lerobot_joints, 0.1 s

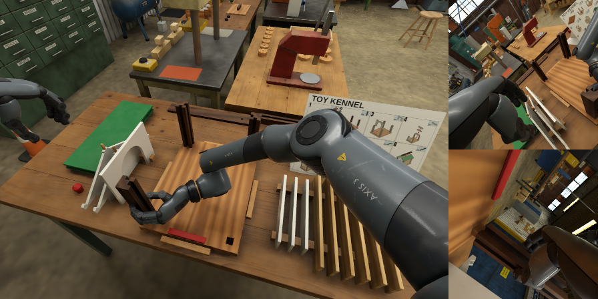R joints 83 8 -121 59 -134 -61 129, 416 233 144, 24 97 -3, -97 24 -4, 27, tips 17 25 123, 26 69 124, 6 69 124, -15 69 121. L joints -9 76 29 125 88 -77 3, 476 384 381, 0 0 -100, -91 42 0, 48, tips 17 -14 123, 26 -79 125, 6 -79 124, -15 -79 121. Torso joints 769. Base. Head 0 49. Camera 129 -1 701, 66 0 -75, 0 -100 0
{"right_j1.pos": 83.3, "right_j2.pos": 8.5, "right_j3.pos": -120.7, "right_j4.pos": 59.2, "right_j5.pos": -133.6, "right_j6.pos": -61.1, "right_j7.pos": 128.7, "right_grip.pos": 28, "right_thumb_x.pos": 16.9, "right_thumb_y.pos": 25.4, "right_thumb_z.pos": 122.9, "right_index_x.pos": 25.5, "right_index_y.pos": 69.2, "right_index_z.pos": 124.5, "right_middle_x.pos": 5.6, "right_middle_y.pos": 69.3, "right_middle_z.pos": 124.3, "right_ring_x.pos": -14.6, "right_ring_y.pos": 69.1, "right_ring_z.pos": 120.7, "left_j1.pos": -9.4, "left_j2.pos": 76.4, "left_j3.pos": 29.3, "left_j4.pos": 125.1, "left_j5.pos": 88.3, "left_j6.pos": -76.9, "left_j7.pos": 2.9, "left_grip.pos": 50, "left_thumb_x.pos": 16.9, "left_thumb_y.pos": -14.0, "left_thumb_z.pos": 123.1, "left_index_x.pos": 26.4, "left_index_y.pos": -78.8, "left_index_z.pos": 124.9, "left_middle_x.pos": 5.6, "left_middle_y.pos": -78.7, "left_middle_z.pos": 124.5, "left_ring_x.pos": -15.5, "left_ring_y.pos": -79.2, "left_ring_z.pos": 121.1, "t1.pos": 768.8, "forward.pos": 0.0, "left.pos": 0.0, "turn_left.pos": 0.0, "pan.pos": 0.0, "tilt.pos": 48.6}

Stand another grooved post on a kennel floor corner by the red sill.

{"right_j1.pos": 81.4, "right_j2.pos": 7.7, "right_j3.pos": -120.8, "right_j4.pos": 56.7, "right_j5.pos": -134.1, "right_j6.pos": -63.1, "right_j7.pos": 128.8, "right_grip.pos": 13, "right_thumb_x.pos": 21.1, "right_thumb_y.pos": 63.6, "right_thumb_z.pos": 106.9, "right_index_x.pos": 23.5, "right_index_y.pos": 43.0, "right_index_z.pos": 114.5, "right_middle_x.pos": 5.6, "right_middle_y.pos": 55.7, "right_middle_z.pos": 119.3, "right_ring_x.pos": -14.6, "right_ring_y.pos": 62.2, "right_ring_z.pos": 118.8, "left_j1.pos": -9.4, "left_j2.pos": 76.5, "left_j3.pos": 29.2, "left_j4.pos": 125.2, "left_j5.pos": 88.2, "left_j6.pos": -76.8, "left_j7.pos": 3.0, "left_grip.pos": 50, "left_thumb_x.pos": 17.0, "left_thumb_y.pos": -14.1, "left_thumb_z.pos": 123.1, "left_index_x.pos": 26.9, "left_index_y.pos": -79.6, "left_index_z.pos": 124.1, "left_middle_x.pos": 5.6, "left_middle_y.pos": -79.4, "left_middle_z.pos": 123.8, "left_ring_x.pos": -15.7, "left_ring_y.pos": -78.8, "left_ring_z.pos": 121.2, "t1.pos": 768.8, "forward.pos": 0.2, "left.pos": 0.0, "turn_left.pos": 0.0, "pan.pos": 0.0, "tilt.pos": 48.6}
